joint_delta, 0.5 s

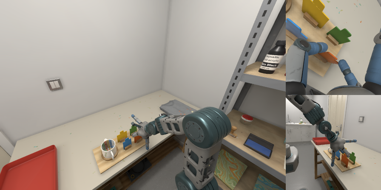R joints 92 -84 1 138 -5 0 84, 484 -197 113, 67 0 -74, 0 -100 0, 41, tips 0 -30 157, 124 0 138, 0 30 157, -124 0 138. Torso joints 524. Base. Camera 14 110 724, 71 -52 -48, -59 -81 0

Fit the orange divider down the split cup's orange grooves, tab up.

R498501508505501487499492t500504500i500500500m500495500r500500500 B500500500
